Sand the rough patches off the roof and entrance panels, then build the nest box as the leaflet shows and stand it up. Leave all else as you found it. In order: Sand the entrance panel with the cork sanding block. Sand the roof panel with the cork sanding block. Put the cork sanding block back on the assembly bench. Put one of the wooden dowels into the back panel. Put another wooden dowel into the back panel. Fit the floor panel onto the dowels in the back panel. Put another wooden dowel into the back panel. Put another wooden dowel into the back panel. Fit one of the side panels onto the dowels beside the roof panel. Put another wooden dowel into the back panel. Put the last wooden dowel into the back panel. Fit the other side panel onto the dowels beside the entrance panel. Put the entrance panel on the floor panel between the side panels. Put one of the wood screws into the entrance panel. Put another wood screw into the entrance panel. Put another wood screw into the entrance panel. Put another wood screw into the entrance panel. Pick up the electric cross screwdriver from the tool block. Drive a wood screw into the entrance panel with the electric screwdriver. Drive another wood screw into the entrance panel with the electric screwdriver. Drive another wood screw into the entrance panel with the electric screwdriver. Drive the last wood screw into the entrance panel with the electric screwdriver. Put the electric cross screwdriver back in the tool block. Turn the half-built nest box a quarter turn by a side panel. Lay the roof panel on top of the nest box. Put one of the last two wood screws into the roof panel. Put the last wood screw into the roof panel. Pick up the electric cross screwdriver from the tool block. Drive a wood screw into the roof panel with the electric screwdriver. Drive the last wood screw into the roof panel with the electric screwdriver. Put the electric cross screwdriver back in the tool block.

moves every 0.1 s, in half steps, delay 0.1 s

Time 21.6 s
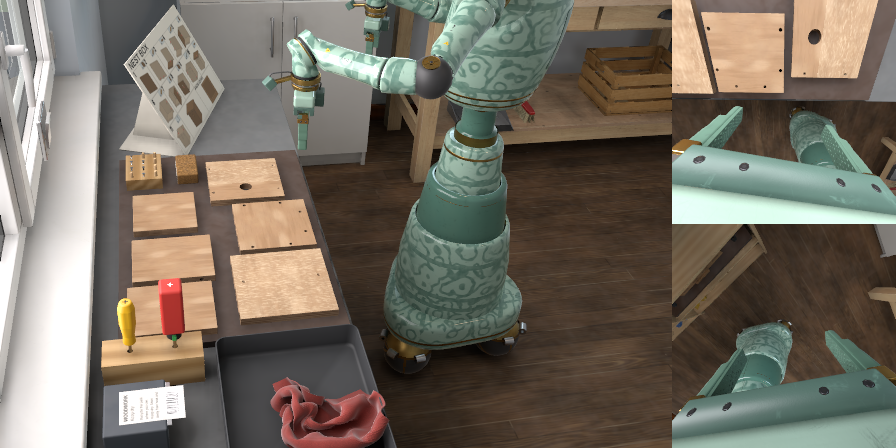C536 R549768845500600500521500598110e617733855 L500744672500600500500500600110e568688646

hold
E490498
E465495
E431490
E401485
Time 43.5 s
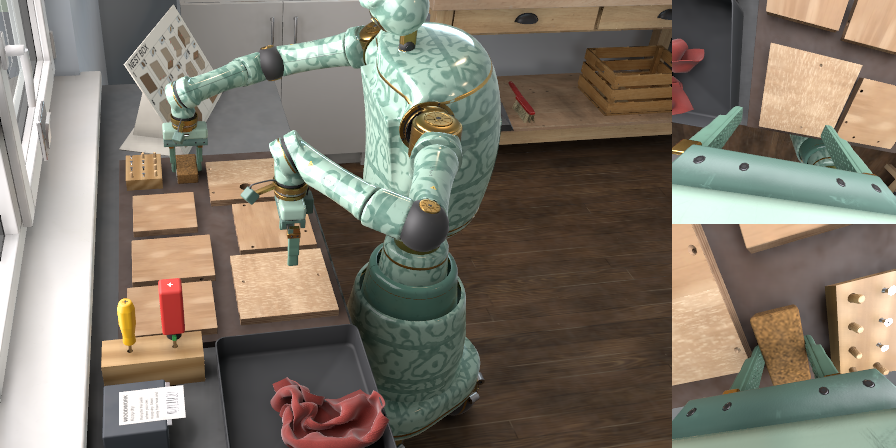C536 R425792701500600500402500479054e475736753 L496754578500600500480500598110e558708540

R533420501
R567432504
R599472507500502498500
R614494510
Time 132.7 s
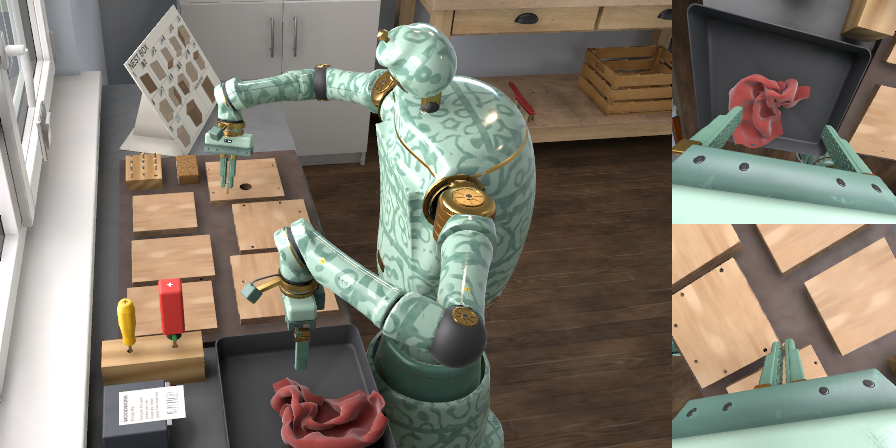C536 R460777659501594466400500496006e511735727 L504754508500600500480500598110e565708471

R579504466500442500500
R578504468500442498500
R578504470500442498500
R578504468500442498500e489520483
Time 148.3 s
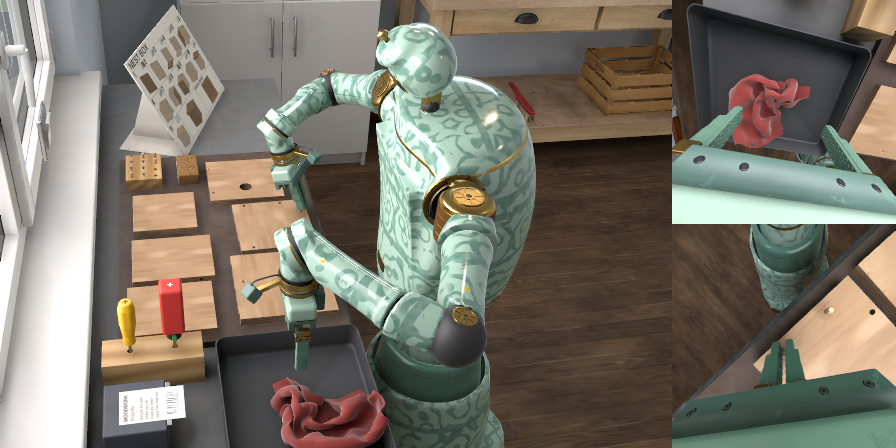C536 R503787658532594490470500405009e516739729 L504754508500600500480500598110e565708471

R500502500500500500500
hold
R500496500502500502500
R500476500505500515500
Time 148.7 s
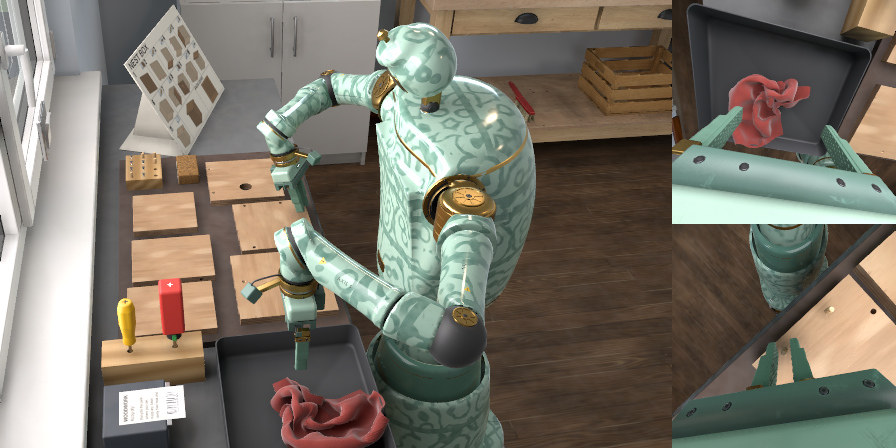C536 R503787658533594490470500405018e517739729 L504754508500600500480500598110e565708471

R498458500509500526500
R500466500506500522500
hold
hold
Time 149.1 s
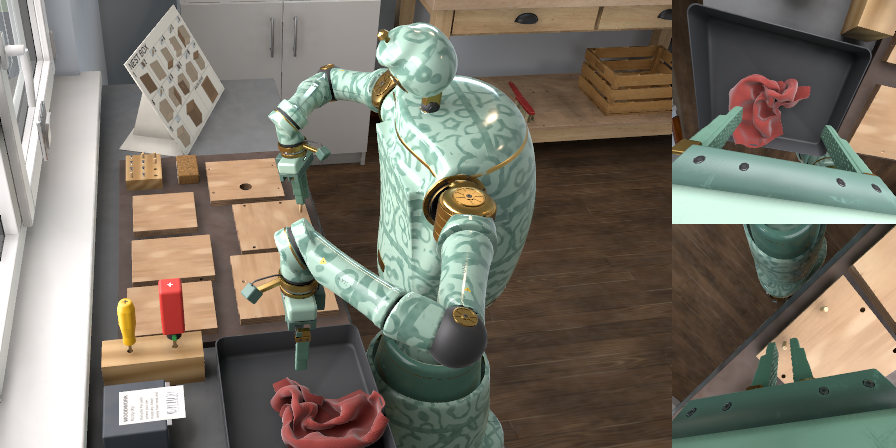C536 R503781658519598494470500405018e515736729 L504754508500600500480500598110e565708471

R500500500500500498482
hold
R500498500500500500500
hold
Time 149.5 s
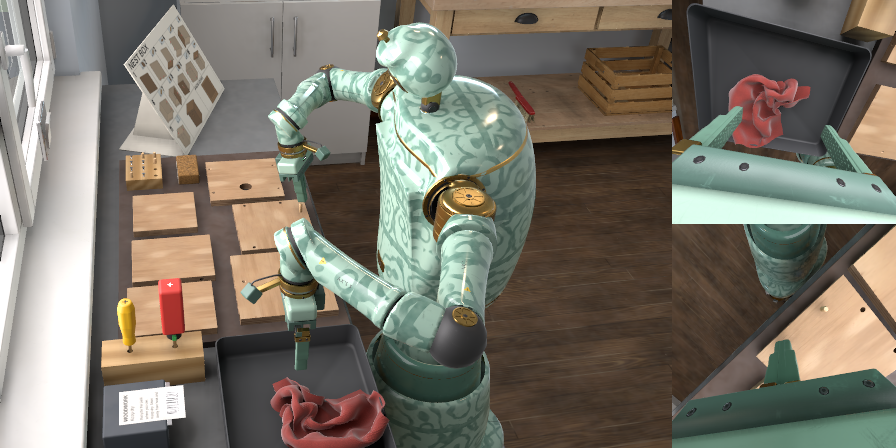C536 R503781658520598494470500405000e515736729 L504754508500600500480500598110e565708471

R502502500
R502512500
R500522500
R500528500
R500526502
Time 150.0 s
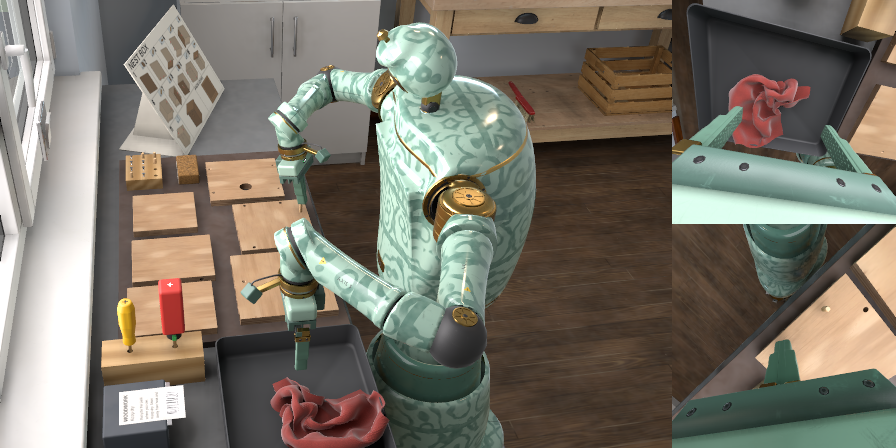C536 R503784658520598494470500405000e516738729 L504754509500600500480500598110e565708471

R500524502
hold
hold
hold
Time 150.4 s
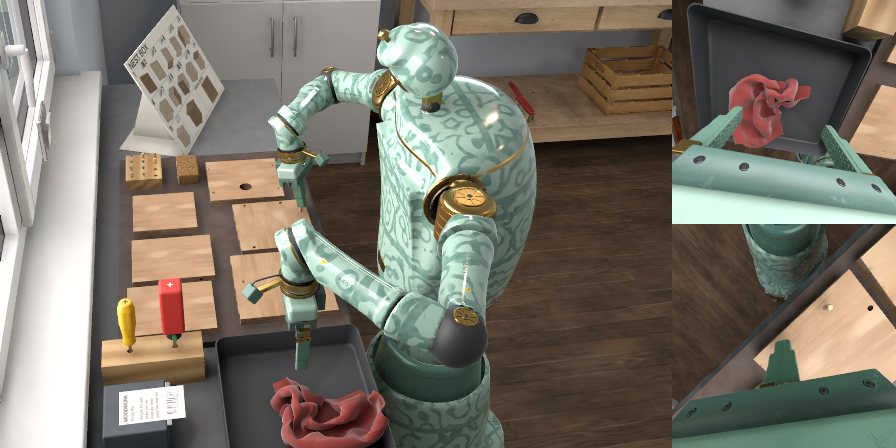C536 R502785658519598494470500405000e517738729 L504754508500600500480500598110e565708471

hold
hold
R500500500500500500510
R498500500500500500505
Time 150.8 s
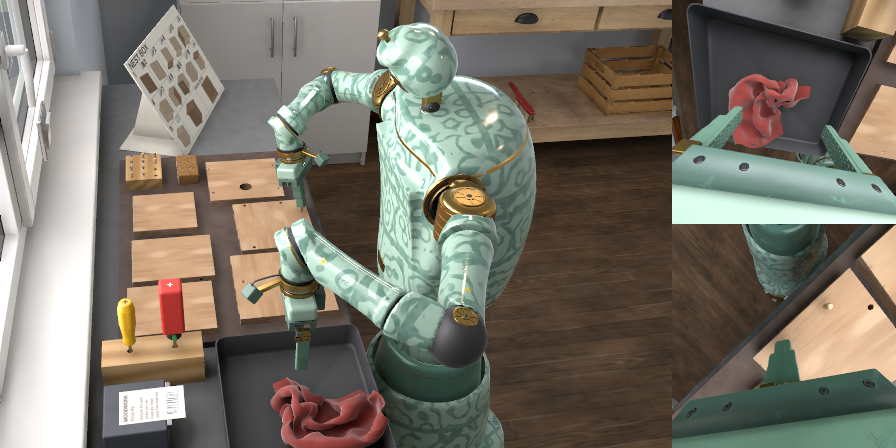C536 R502785658519598494470500405000e517738729 L504754508500600500480500598110e565708471

hold
R502500500
hold
hold
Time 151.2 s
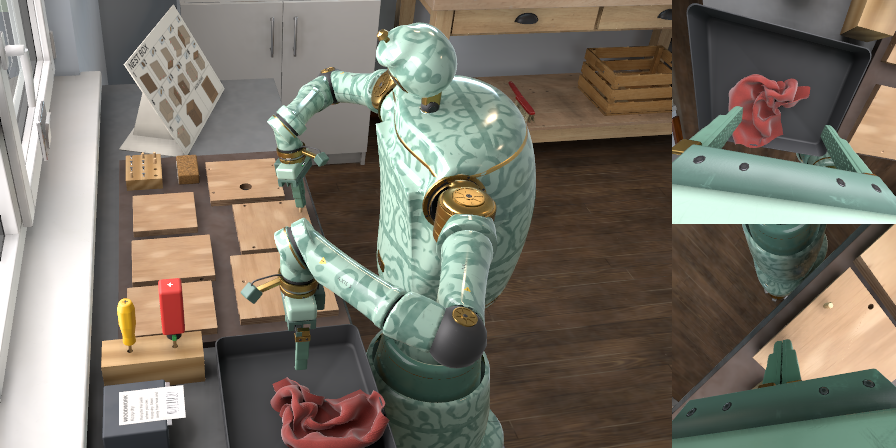C536 R502785658519598494470500405000e516738729 L504754508500600500480500598110e565708471

R504484499
R507470497
R506476499
hold
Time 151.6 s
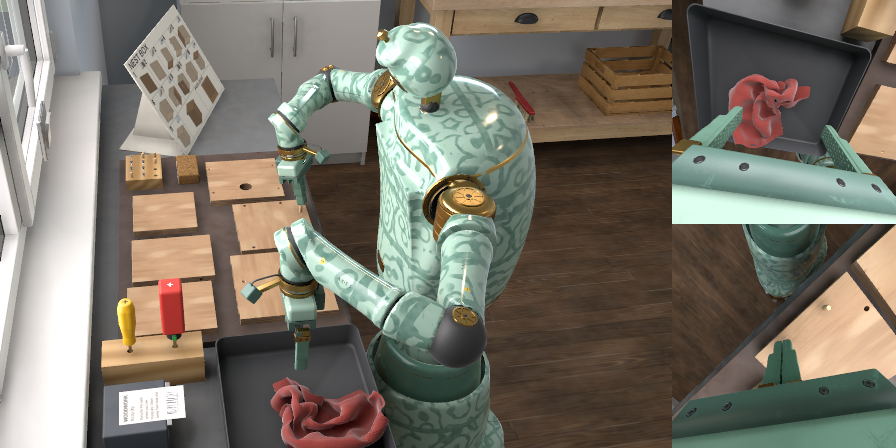C536 R503782658519598494470500405000e515736730 L504754508500600500480500598110e565708471

hold
hold
R498498500500504498500
R491498504500522500500
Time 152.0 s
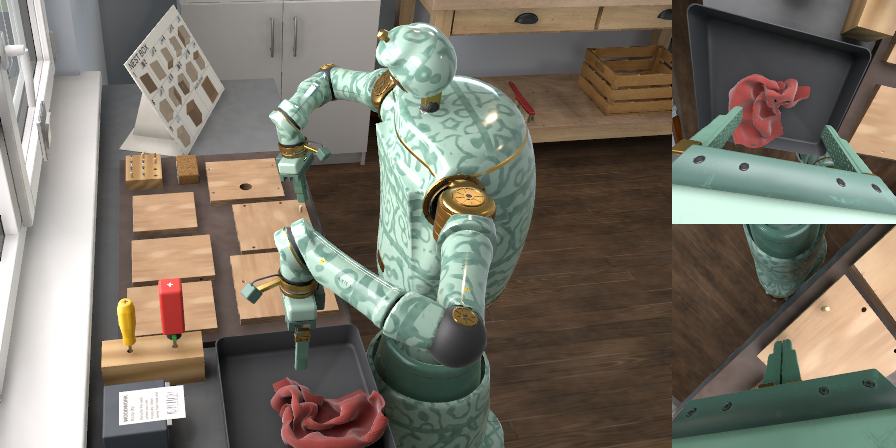C536 R503781658519598494470500405000e516736730 L504754509500600500480500598110e565708471

R482500508502542502500
R477500511503552503500
R476498509503554503500
R476498509503554503500
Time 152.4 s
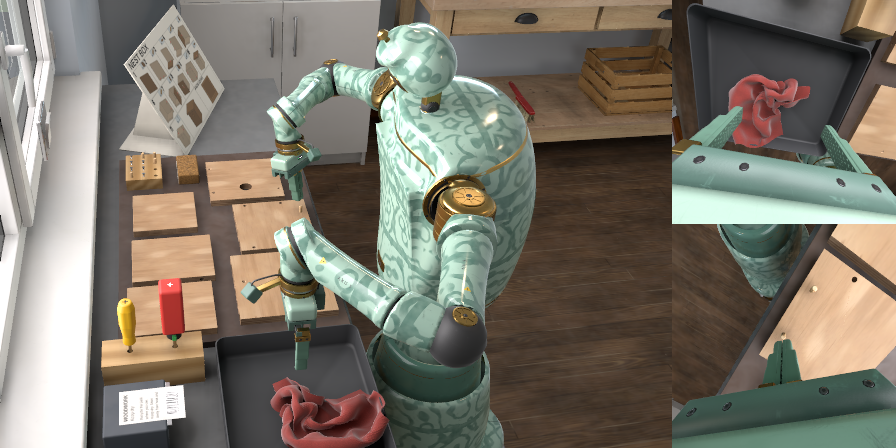C536 R499781660515598490439501421000e518733732 L504754509500600500480500598110e565708471

R475500511503554503500
R475500511503554503500
R475500511503554503500
R477500511503552503500
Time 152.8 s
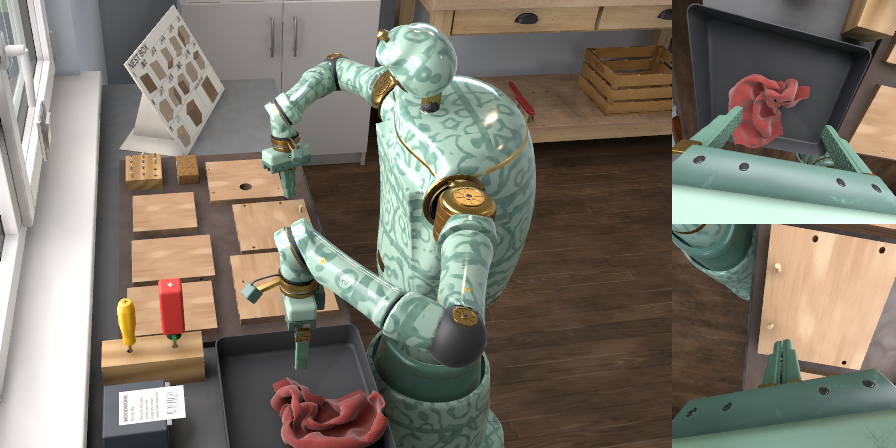C536 R493782662509599488413502451000e520730734 L504754509500600500480500598110e565708471

R477498513503552503500
R477498513504554501500
R477500511502554500500
R475500511504554501500
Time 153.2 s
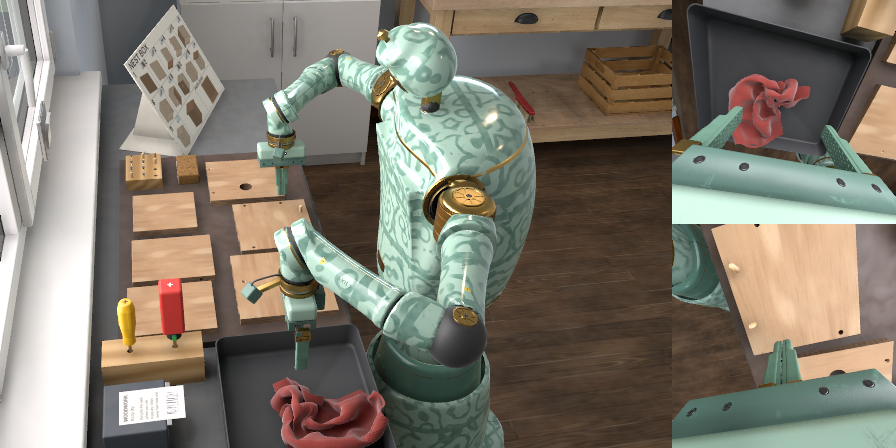C536 R488782665503599489401502488000e520727735 L504754509500600500480500598110e565708471

R477498513504554501500
R477498513504554501500
R479500512504550501500
R486500507502532500500
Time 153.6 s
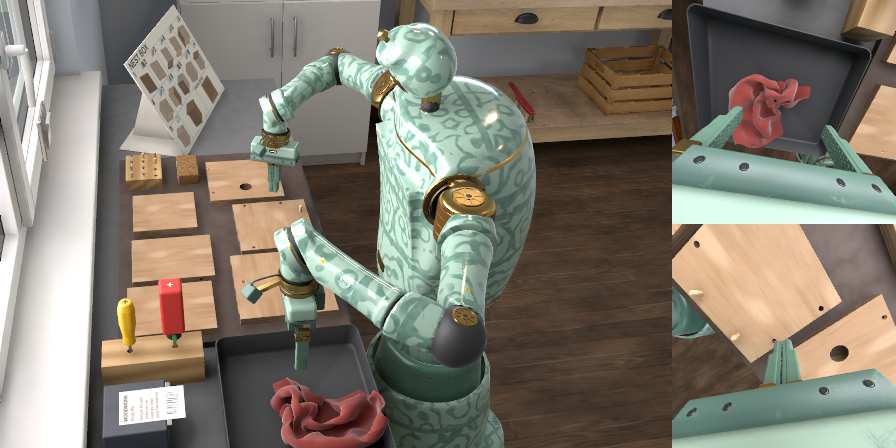C536 R484782667499600491402501522000e520727735 L504754509500600500480500598110e565708471

hold
hold
hold
B500498500
B500491500
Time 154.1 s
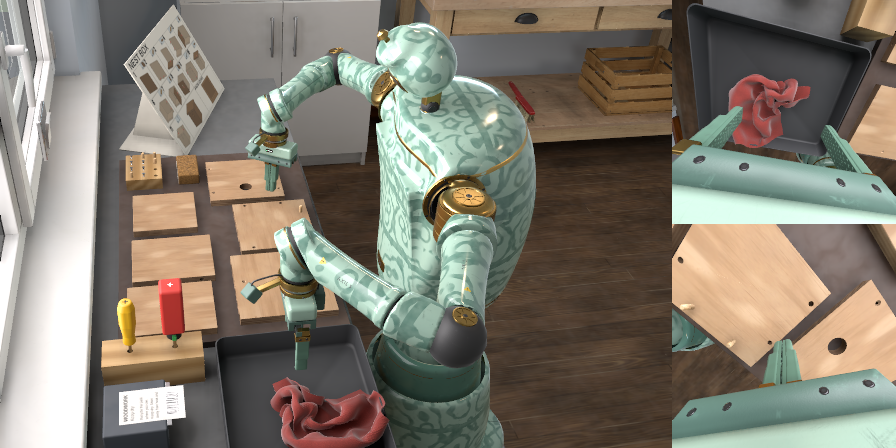C536 R483782668498600492405501531000e520727735 L504754509500600500480500598110e565708471

B500481500
B500472500
B500463500
B500455500
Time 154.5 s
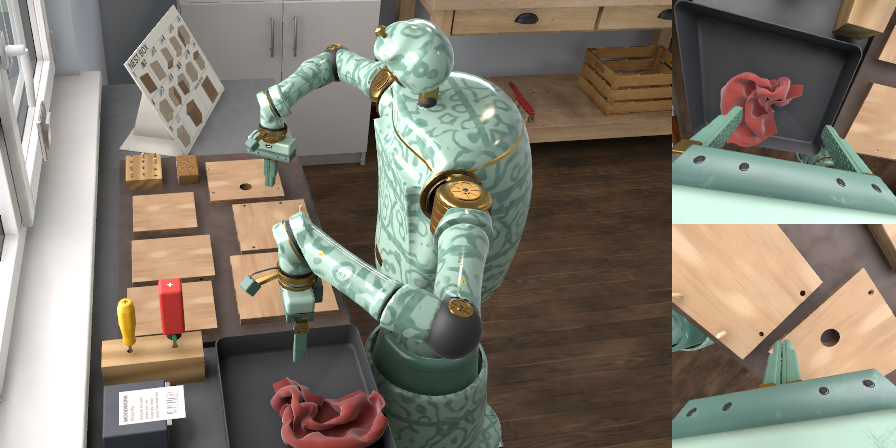C536 R481782677498600492405500531000e518727746 L502754517500600500480500598110e562708482

B500449501
B500445501
B499442500
B499441500
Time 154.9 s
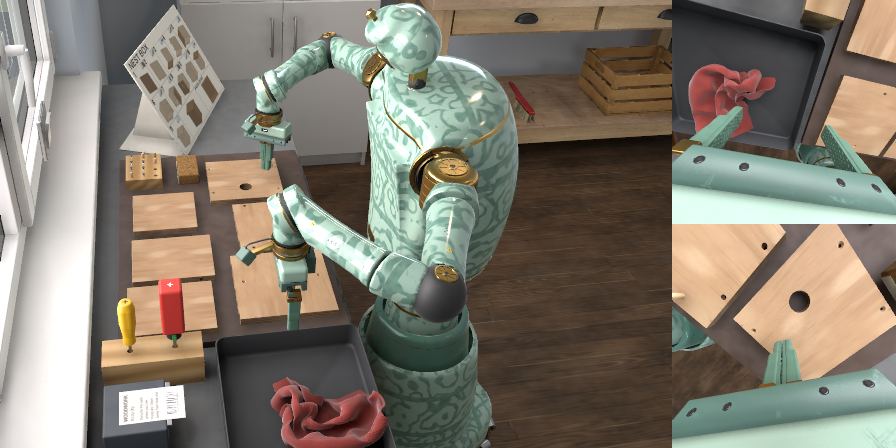C536 R477782698498600492405501531000e513727768 L498754539500600500480500598110e558708504

B500443500
B500444500
B500449500
B500456500
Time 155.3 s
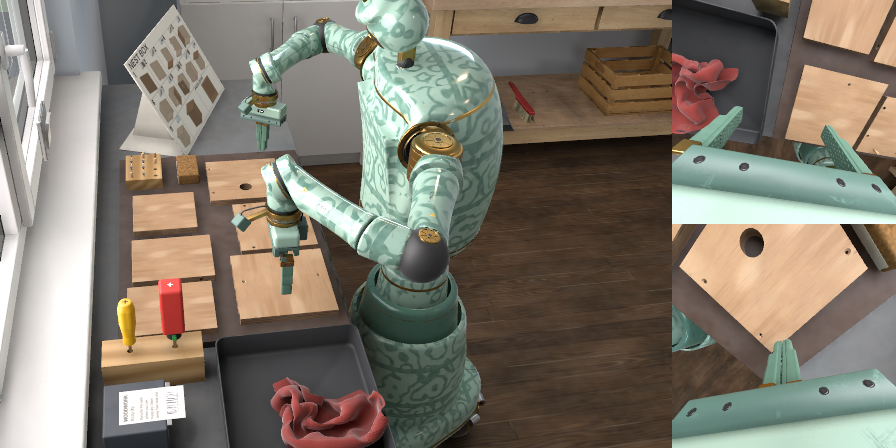C536 R472782721498600492405501531000e509727791 L493754562500600500480500598110e554708527

B500464500
B500473500
B500483500
B500492500
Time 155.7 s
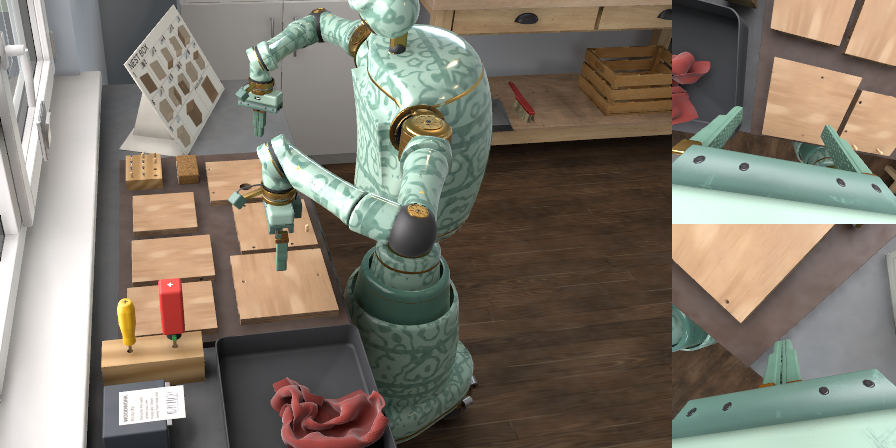C536 R469782735498600492405501531000e507727803 L491754576500600500480500598110e552708538

R503498497
hold
hold
hold
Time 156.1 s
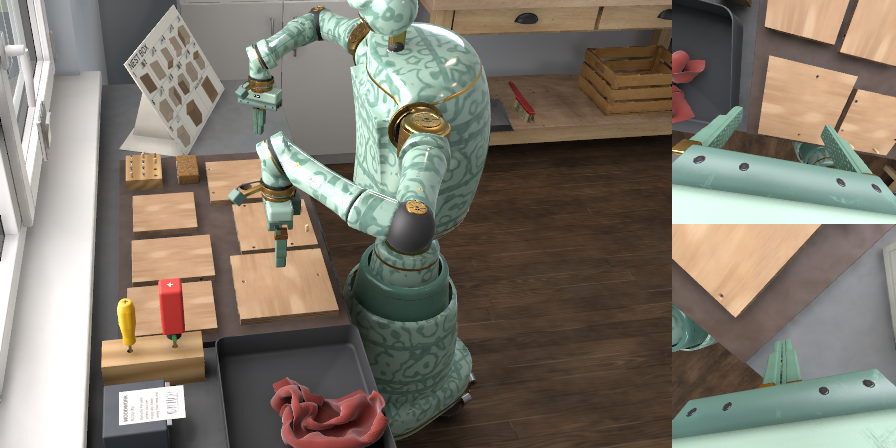C536 R469782736498600492405501531000e506727803 L490754577500600500480500598110e552708539

hold
hold
R493476486499486504540 L480488526506502501460
R484456470499470506540 L456480554510506502460
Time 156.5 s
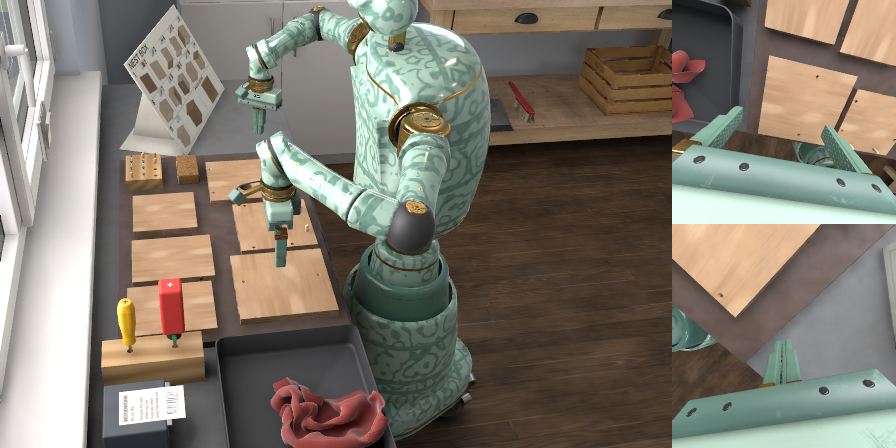C536 R469781736498600492405500530000e506727803 L490754577500600500480500598110e550708539

R472468457500456508540 L436500578514508503463
R468490450500450510531 L425528590518508502500
R469502446499446512500 L422542596520508502500
R469502446499446514500 L422544598520508504500
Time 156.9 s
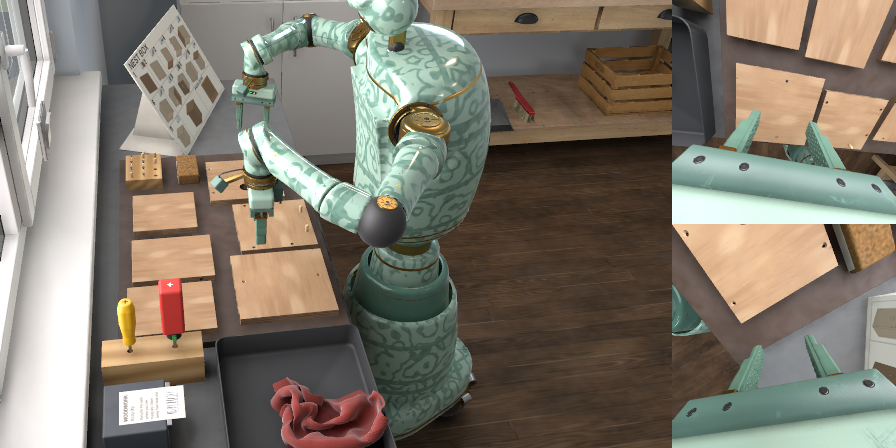C536 R463776727494599490400494498064e497733795 L477756594499599511485489598064e531711545

R469502446499446514500 L422544598522510505500
R469502446497448512500 L422544598522510505500
R469504446497448512500 L422544598520508504500
R471502447496448511500 L422544598520508504500
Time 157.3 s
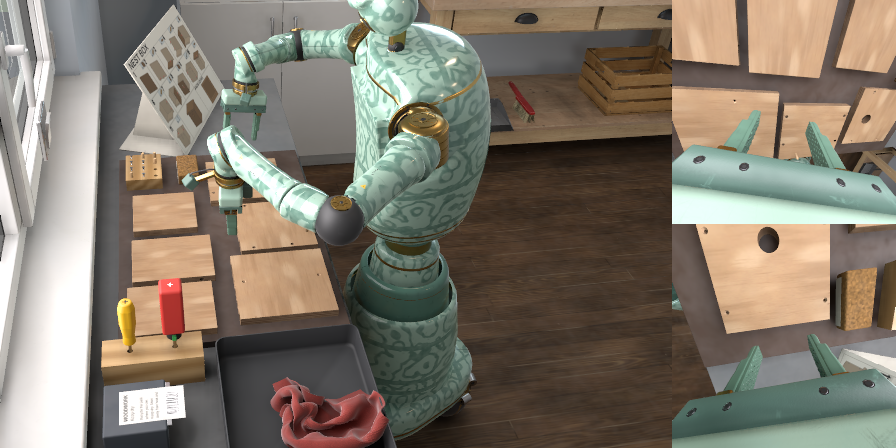C536 R457777717491599487408487464064e491739788 L462764612499597524491476597064e518717553

R471502447496446511500e480536453 L424542598522508505500
R469502446494446511500e482538451 L424546596522508505500
R469502444492446510500e484534450 L427552591518508504500
R471502445492448510500e484530450 L438556579516506503500
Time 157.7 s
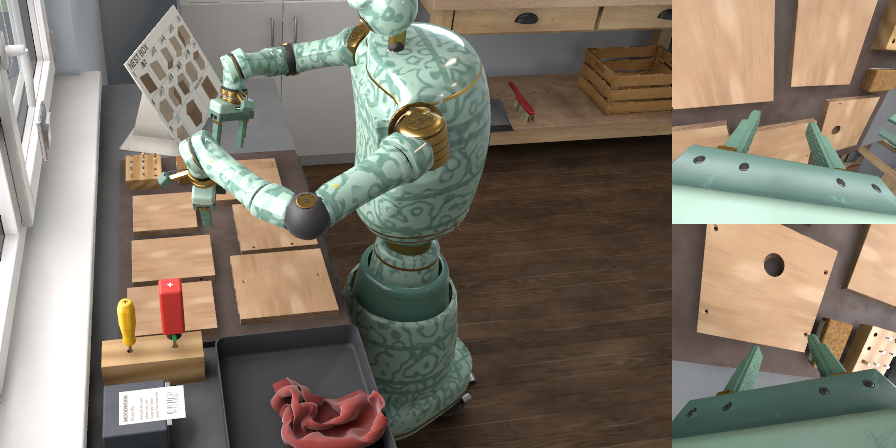C536 R450778704491597479433478429064e485747776 L445775634500592539498461592064e501729573

R473502445492448510500e485526448 L463536547510504502500
R473502445490446508500e485524446 L486514515
R473500445490446508500e486520444 L498500500
R475502445489446506500
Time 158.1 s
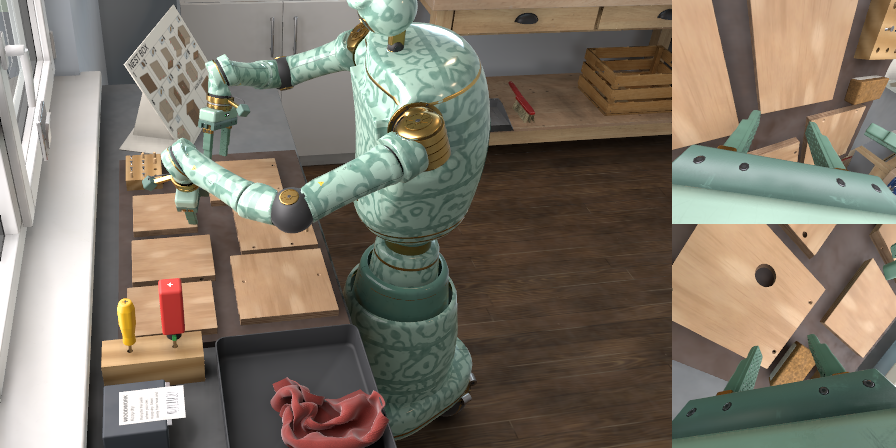C536 R444778694495596471462471412064e482751767 L438781643502590543501456590064e498732580

R475502445489448506500
R473502445489448506500 L500500500
R473500445489448506500
R475502447489450506500
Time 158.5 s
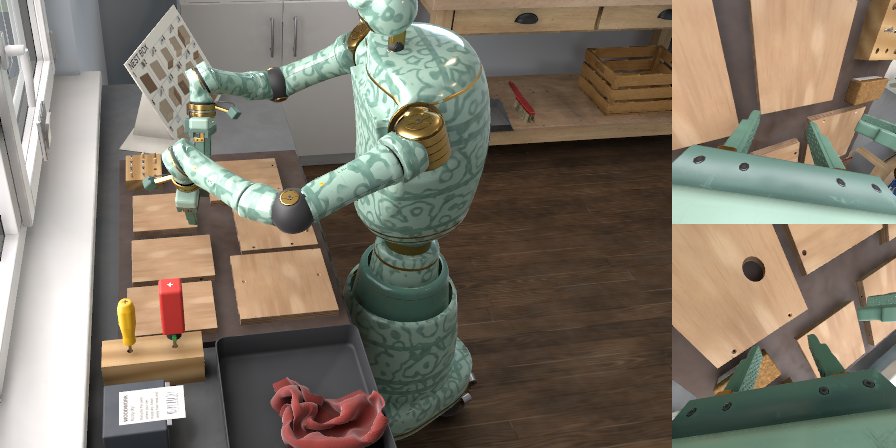C536 R437779681507593463504463407064e477753751 L438781643501590544501456590064e498732580

R478512452489452506500
R480522459489456504500
R487518475493474503500
hold
